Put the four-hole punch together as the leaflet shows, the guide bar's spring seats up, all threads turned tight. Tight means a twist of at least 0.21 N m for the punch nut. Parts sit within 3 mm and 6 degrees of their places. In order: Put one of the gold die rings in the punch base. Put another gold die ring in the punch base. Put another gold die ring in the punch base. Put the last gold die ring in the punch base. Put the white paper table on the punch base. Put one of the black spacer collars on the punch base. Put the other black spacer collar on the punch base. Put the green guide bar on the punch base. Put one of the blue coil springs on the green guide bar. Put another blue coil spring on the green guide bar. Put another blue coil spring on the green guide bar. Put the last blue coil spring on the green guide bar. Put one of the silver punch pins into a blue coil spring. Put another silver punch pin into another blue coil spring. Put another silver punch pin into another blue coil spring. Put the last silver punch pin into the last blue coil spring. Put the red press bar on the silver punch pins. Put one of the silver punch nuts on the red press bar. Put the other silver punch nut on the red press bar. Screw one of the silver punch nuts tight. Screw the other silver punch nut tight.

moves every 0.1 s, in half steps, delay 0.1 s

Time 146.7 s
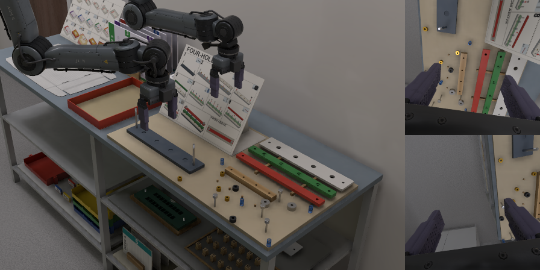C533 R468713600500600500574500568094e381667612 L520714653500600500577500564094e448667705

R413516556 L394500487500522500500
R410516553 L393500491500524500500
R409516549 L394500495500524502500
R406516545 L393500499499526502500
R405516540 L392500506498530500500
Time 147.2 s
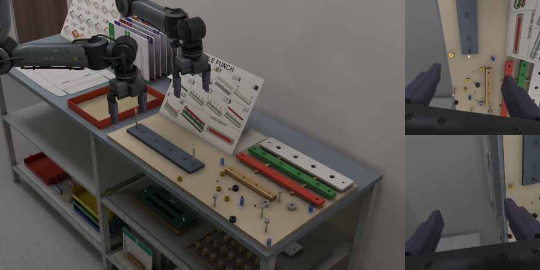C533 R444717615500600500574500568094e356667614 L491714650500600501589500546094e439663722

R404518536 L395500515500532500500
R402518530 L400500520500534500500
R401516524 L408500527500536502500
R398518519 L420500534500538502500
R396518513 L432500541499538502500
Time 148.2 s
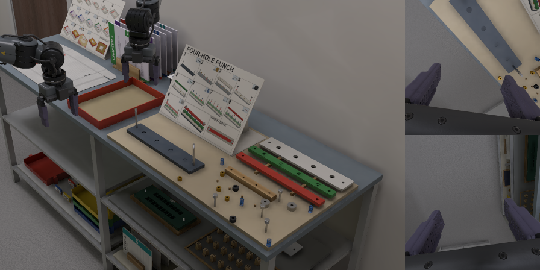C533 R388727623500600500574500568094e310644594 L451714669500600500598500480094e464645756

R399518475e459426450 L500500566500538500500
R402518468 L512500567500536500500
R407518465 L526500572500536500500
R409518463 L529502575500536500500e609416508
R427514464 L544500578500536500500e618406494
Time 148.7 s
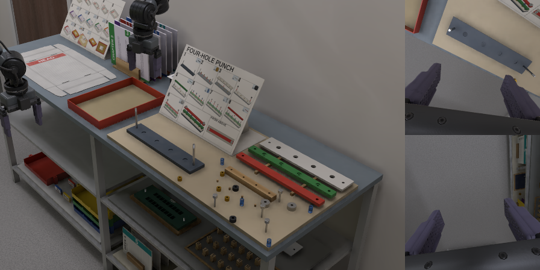C533 R360732615500600500574500568094e299623581 L453714688500600500585500447094e484628764

R450508473 L549500576500534500500
R472504486 L543500566500528500500
L534500547500520500500
L520500524500512500500
L509500510
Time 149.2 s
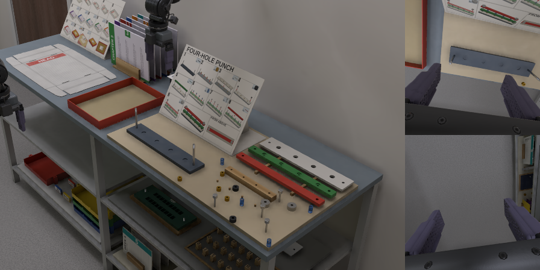C533 R351734610500600500574500568094e297615575 L464714705500600500568500427094e508605762

hold
L500500500
hold
B500500502
B501501507
B503502513
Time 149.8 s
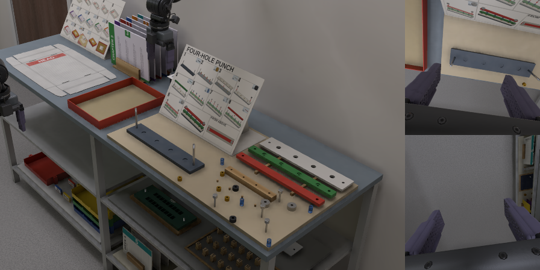C533 R351734610500600500573500568094e298615575 L464714705500600500568500427094e509603761

B505502520
B506503527
B508503534
B509504540
B510505546
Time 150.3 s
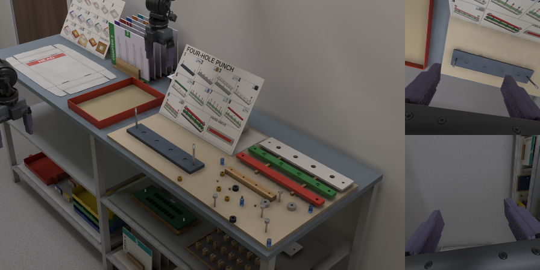C533 R360734604500600500566500575094e308615565 L463714710500600500575500434094e503603769

B511506551
B512507556
B513507561
B514507566
B515508570
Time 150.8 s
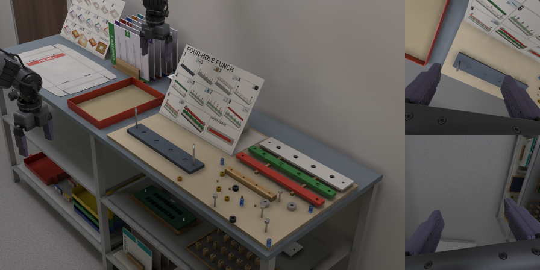C533 R381734594500600500549500587094e337615545 L459714719500600500587500451094e486603785

B516509573
B517509576
B517509579
B517509581
B518510582
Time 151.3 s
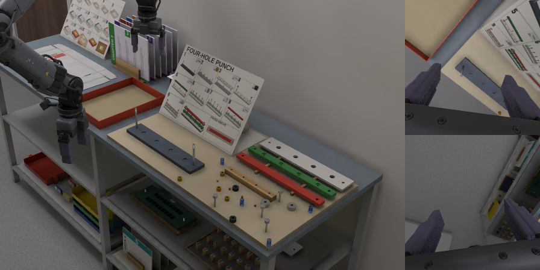C533 R412734587500600500521500598094e383615529 L451714730500600500598500479094e458603800

B518510583
B518510583
B518510583
B518510582
B517509580
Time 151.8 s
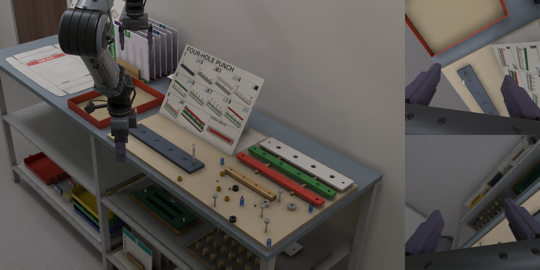C533 R447734591500600500489500599094e438615526 L438714739500600500599500510094e423603808

B517509578
B516509576
B516509574
B515508570
B514507565
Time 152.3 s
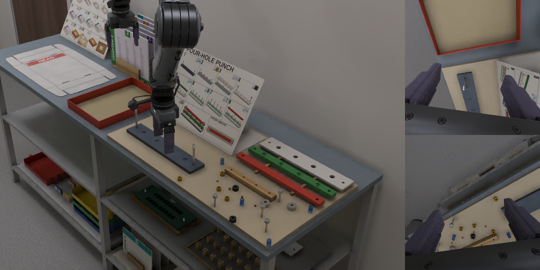C533 R476734604500600500461500592094e487615539 L425714743500600500592500539094e390603804

B513507561
B512507556
B511506551
B510505545
B509504539
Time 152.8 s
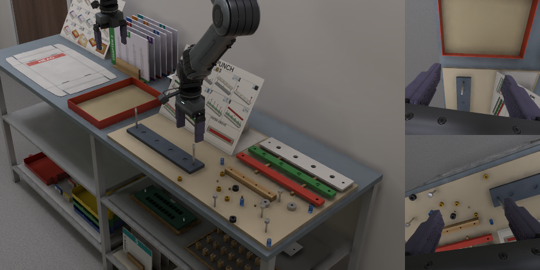C533 R494734619500600500442500581094e520615559 L414714743500600500581500558094e366603795

B507503533
B506503527
B505502521
B503501514
B501501506
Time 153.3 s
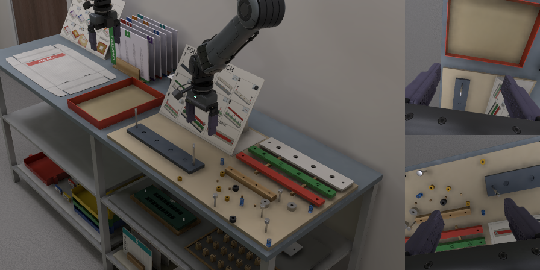C533 R502734628500600500433500575094e536615573 L409714743500600500575500567094e354603788

hold
hold
hold
R500502500 L500502500
R500512500e500512500 L500512500e500512500
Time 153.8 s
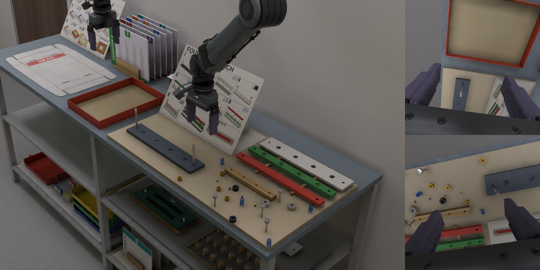C533 R503734628500600500433500574094e537615574 L409714742500600500574500567094e353603787

R500528500e500528500 L500528500e500528500
R500540500e500540500 L500540500e500540498
R500544500e498544500 L500544500e500544498
R500542500e500542500 L500542500e500542500
R500530500e504534499 L500532500e501532504
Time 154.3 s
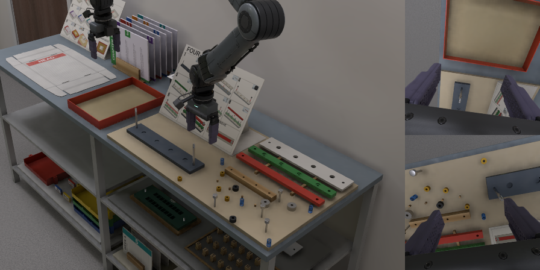C533 R503743628500600500433500574094e537623574 L409724742500600500574500567094e353611787

R500514502 Le501516504
L500502500
hold
hold
hold
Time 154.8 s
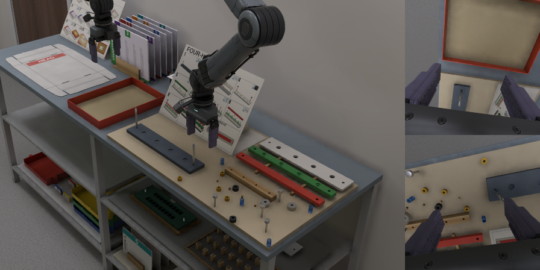C533 R503746628500600500433500574094e537627574 L409726742500600500574500567094e353616787

R507504488
R516506473
R530508454
R541512441
R553514431
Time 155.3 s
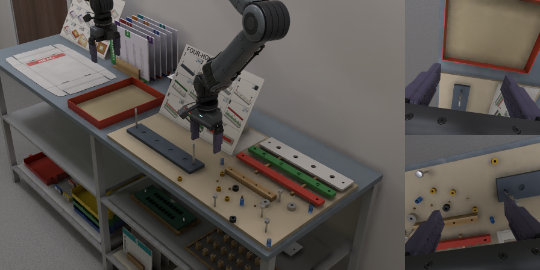C533 R507748621500600500433500574094e540624574 L409726742500600500574500567094e353616787

R557514431500498500500
R558514434
R554512442
R541508457
R526506473
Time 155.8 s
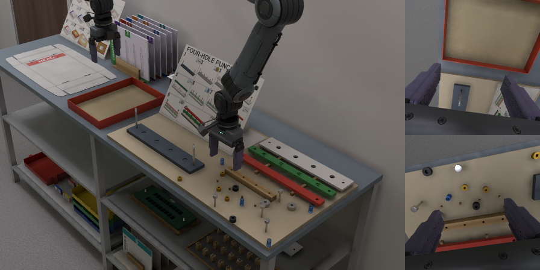C533 R522751603500600500432500574094e548614575 L409726742500600500574500567094e353616787

R511504487
hold
hold
hold
R500488500
R500480500500504500500
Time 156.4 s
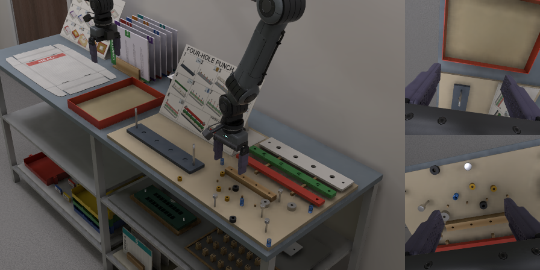C533 R525752601500600500432500574094e549613576 L409726742500600500574500567094e353616787

R500492498500514500500
R496514499500522500460
R496544499500526500460
R498570499500526500460
R498580499500524500500
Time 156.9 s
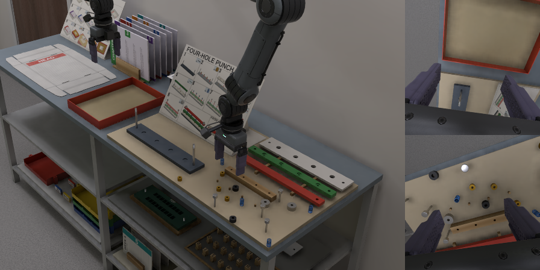C533 R525754600500600500444500583094e547615575 L409726742500600500574500567094e353616787

R498574500500520500460
R500554500500512500460
R500532500500504500474
R501514498
hold
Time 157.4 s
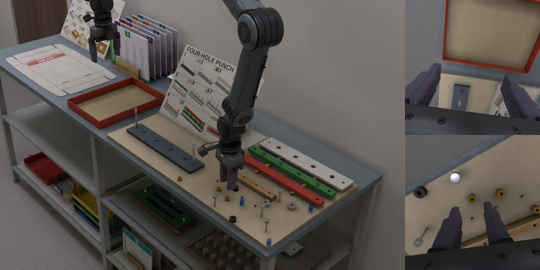C533 R524771600500600500457500590029e537630574 L409726742500600500574500567094e353616787

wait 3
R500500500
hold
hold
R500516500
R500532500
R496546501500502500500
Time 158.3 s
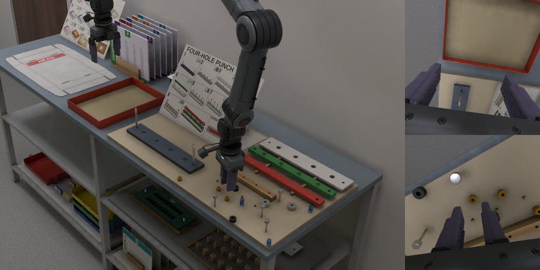C533 R524773600500600500456500590029e536631575 L409726742500600500574500567094e353616787

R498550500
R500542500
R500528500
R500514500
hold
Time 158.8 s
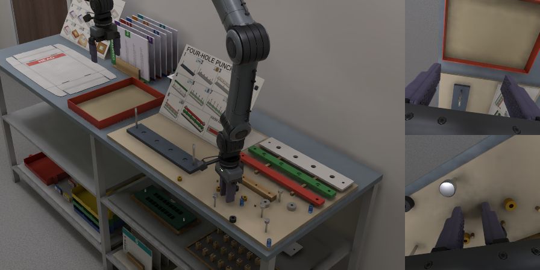C533 R524784600500600500457500590029e530641578 L409726742500600500574500567094e353616787

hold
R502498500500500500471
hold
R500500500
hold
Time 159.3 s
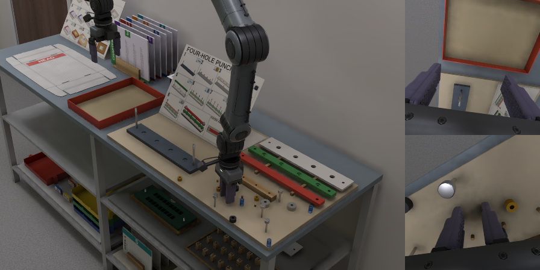C533 R524784600500600500457500590029e530641578 L409726742500600500574500567094e353616787

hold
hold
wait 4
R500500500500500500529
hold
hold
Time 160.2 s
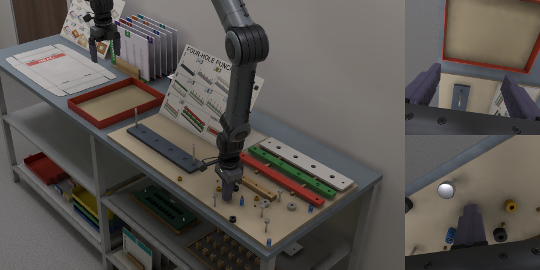C533 R524784600500600500457500590000e530641578 L409726742500600500574500567094e353616787

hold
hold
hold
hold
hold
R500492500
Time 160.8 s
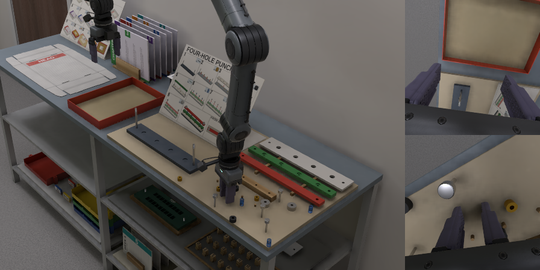C533 R524784600500600500457500590029e530641578 L409726742500600500574500567094e353616787

R500480500
R501460498
R500436500
R500432500
R500450500
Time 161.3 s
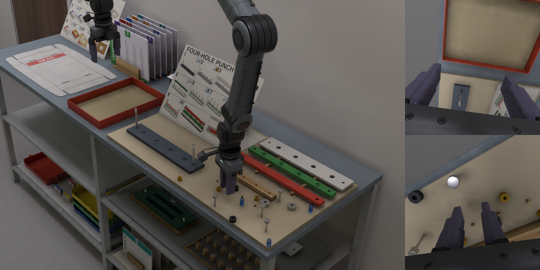C533 R524773600500600500457500590029e534634575 L409726742500600500574500567094e353616787

hold
R500508500
R500518502
R499512502
hold
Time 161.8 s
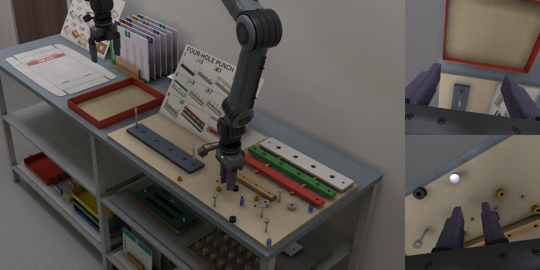C533 R524771600500600500457500590029e536630574 L409726742500600500574500567094e353616787

hold
hold
R500484500500502500500
R498468507500506500500
R489462523500516500500
R478470544500528500500
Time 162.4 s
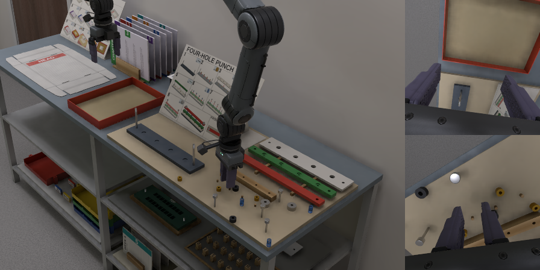C533 R524768600500600500459500591029e538627574 L409726742500600500574500567094e353616787

R472496556500534500500e489522505
R474522554500532500500
R484536537500522500500
R493536514500510500500
R500520502500504500500
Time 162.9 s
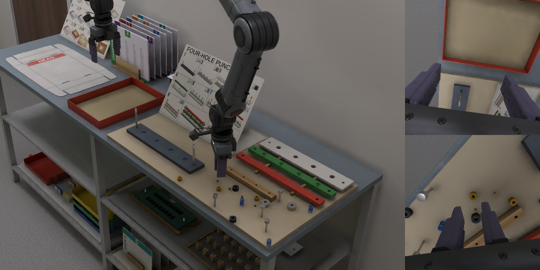C533 R518769613500600500484500599029e534633575 L409726743500600500574500567094e353616787

R500506500
hold
hold
R500514498
R500532498
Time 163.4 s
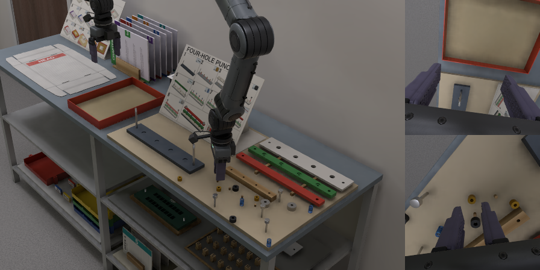C533 R518771613500600500486500599029e532635575 L409726742500600500574500567094e353616787

R498546499
R500550500
R500540500
R500528500
hold
